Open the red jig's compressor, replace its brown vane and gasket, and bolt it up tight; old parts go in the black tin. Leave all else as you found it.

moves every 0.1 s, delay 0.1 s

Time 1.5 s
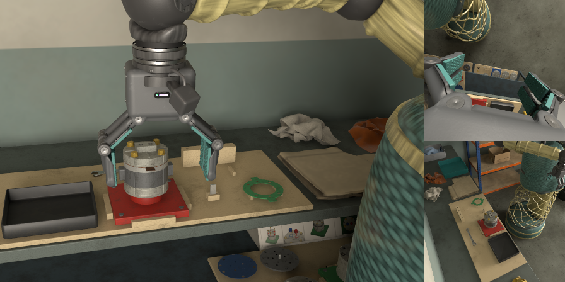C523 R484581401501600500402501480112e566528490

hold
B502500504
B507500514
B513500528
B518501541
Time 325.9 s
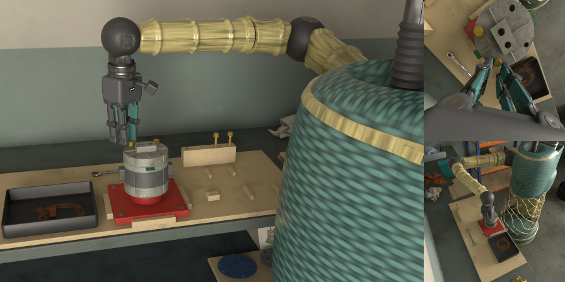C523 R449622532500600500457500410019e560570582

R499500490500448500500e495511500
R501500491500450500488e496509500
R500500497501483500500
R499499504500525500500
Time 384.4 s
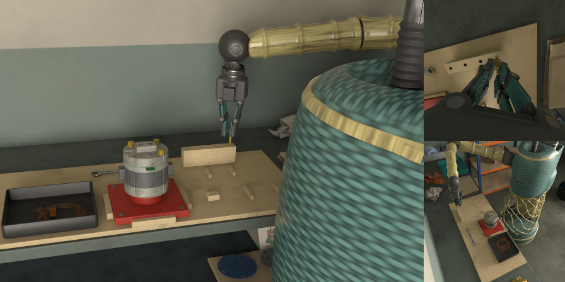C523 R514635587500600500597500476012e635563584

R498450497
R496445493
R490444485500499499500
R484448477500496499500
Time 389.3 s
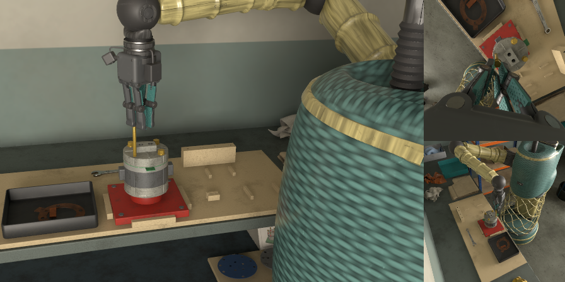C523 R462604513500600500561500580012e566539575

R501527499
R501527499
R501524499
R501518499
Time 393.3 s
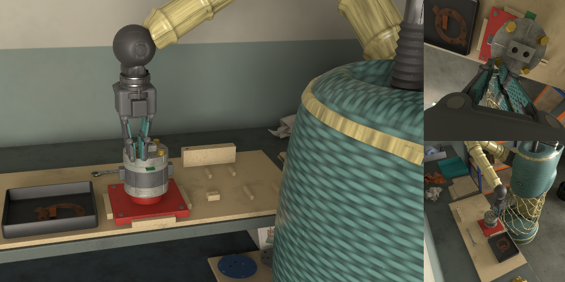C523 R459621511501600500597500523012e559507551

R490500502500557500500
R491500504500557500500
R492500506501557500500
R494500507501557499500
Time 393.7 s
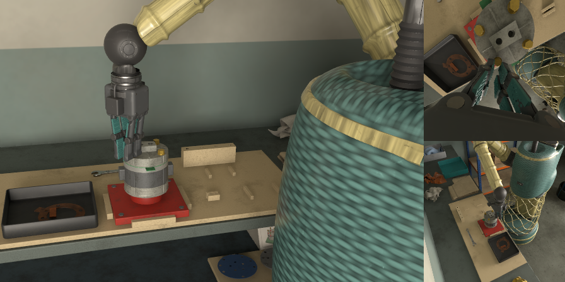C523 R455621512500600499580499440012e553497536

R496500506501546499500
R499500502501523500500
hold
hold
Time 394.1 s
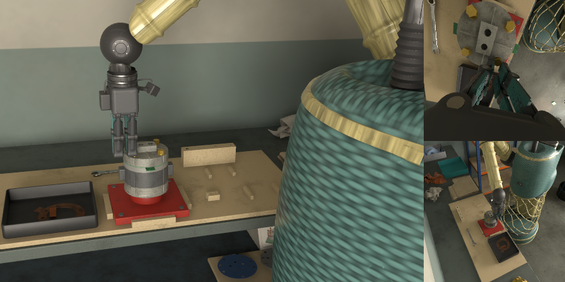C523 R453621515500600500529500404012e549490524

R502500494500476500510
R505500491500452500507
R508500492500443500500
R509500494500443500500
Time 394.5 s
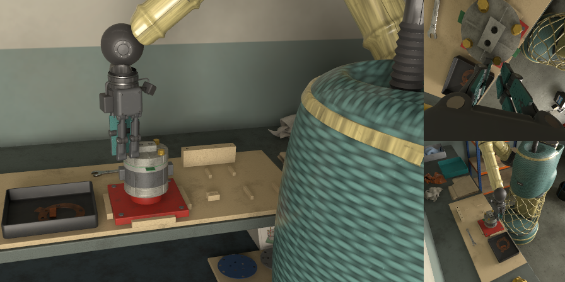C523 R454621512500600500560500420019e551493530

R509500495500443500500
R510500498500443500500
R511500500500443500500
R510500502500444500500
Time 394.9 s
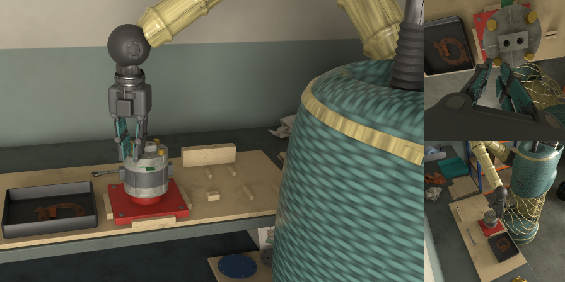C523 R458621511500600500600500495019e558504547

R509500504500445500500
R508500505500451500488
R502500501500487500500
R495500496500529500500
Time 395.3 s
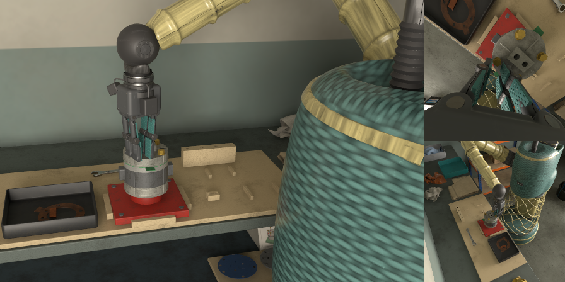C523 R462621512500600500572500569019e563515559

R492500494500551499500
R491500495500556499500
R490500498500558500500
R490500500500559500500e484470462
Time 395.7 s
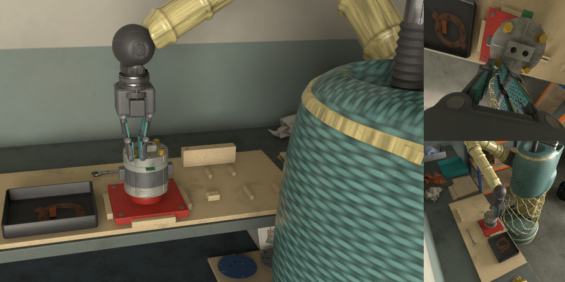C523 R459621511500600500599500516012e559507551

R490501502500560500500
R491501504500560500500
R493501505500553500500
R495501505500544500500
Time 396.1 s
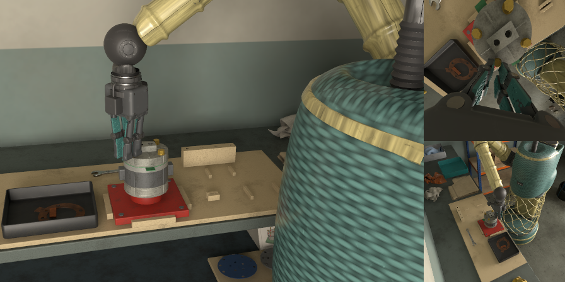C523 R455621512500600499574499433012e553496535

R496501505500538500500
R498501503501522500510e490487471
R500501496501485500507e499498494
R503500491501454500500e509511524
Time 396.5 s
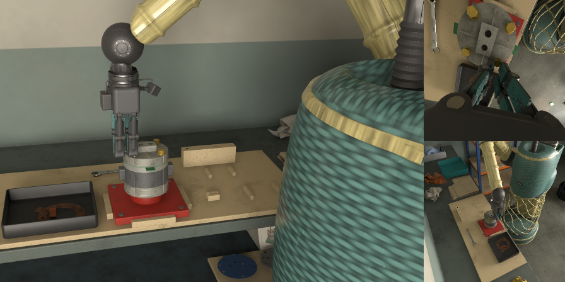C523 R453621515500600499531500405017e549489523

R507499494500443500500e515518538
R510500495500441500500
R510500494500441501500
R509500497500442501500
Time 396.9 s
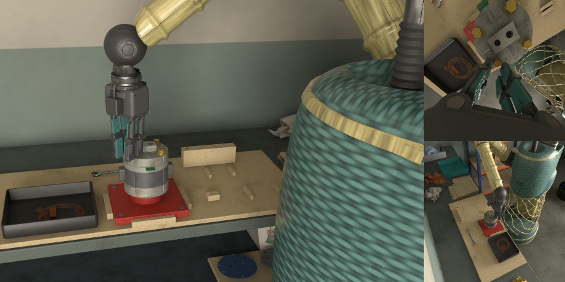C523 R456621511500600500589500455019e554496536

R511500501500443500500
R510500503500445500500
R509500503500446500500
R507501504501454500488
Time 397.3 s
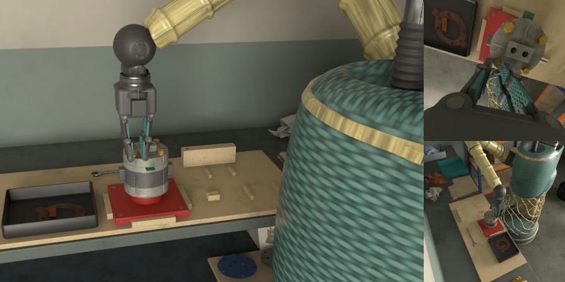C523 R460621511500600500592500540019e561508552

R501500501500492500500
R494500496499533500500
R491500495500553499500
R490500496500557499500
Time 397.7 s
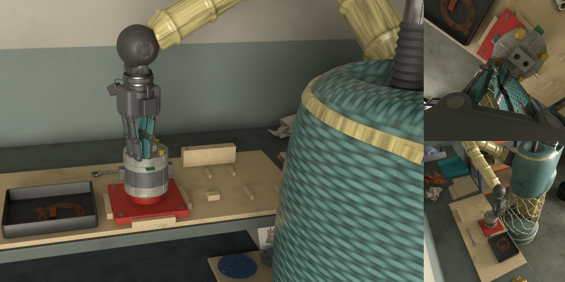C523 R461621511500600499585501553012e561511555

R490500498500558500500
R490500501500558500500
R490500503500558500500
R491500505500558500500
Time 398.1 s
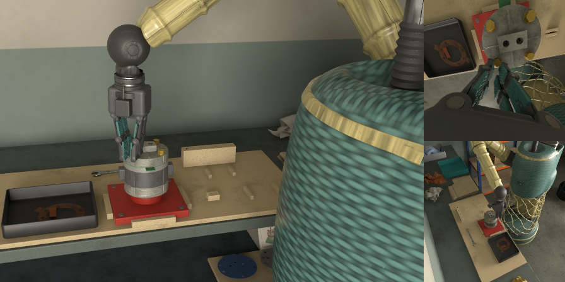C523 R457621511500600499595500469012e555499541

R493500507500557500500
R495500507501554500500
R497500505501535499500
hold
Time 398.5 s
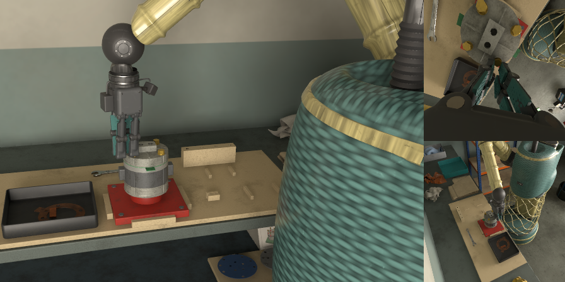C523 R453621514499600499539499408012e550490525

R500500500501502500500
R500500499
hold
R500500499500497500510
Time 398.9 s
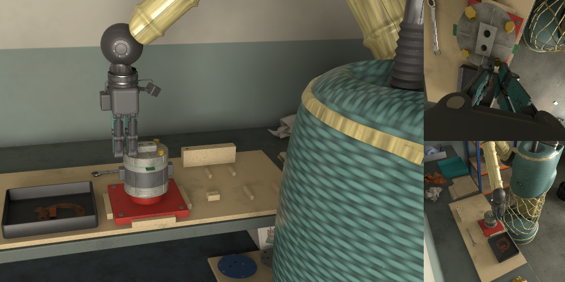C523 R453621515500600500528500404012e548489521

R501500495500478500507
R504500493500456500500
R507500493500446500500
R508500494500444501500e515520537
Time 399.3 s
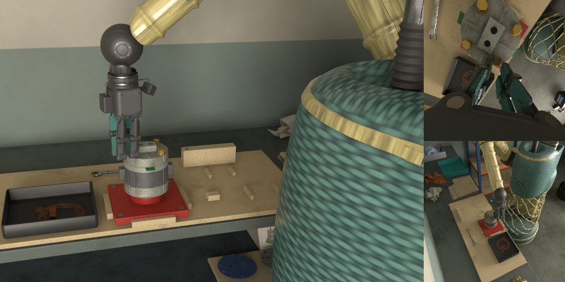C523 R454621513500600500559500419019e551492528

R509500495500443501500e515522536
R510500497500443500500
R511500500500444500500
R510500502500444500500
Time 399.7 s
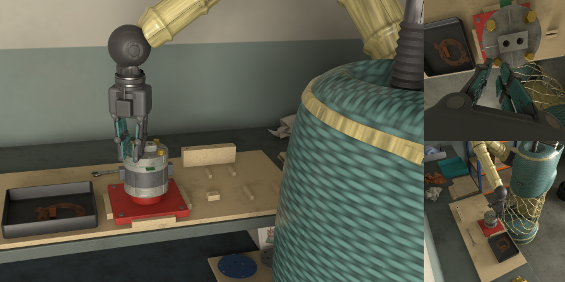C523 R458621511500600500600500493019e557502544

R509500503501445500500
R508500505501448500488
R503500502500483500500
R496500497499526499500
